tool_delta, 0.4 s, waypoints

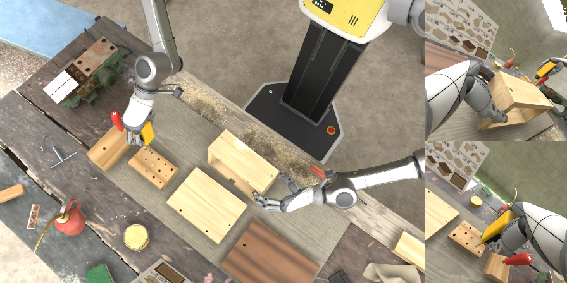R -191 1047 479, 0 100 -2, -54 -2 -84, 35, tips 14 25 134, 26 76 135, 7 77 135, -11 46 61. L 193 1144 349, -72 33 61, 64 0 77, 83, tips 10 1 134, 26 -98 136, 7 -99 136, -11 -99 131. Base. Camera 2055, 2 92 40, 100 -2 0

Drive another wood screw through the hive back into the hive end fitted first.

R502500506500500499485t501543482i497476492m499478492r500500500 L500500500500500500486t497451494i498527498m500515498r501508500 B500500500
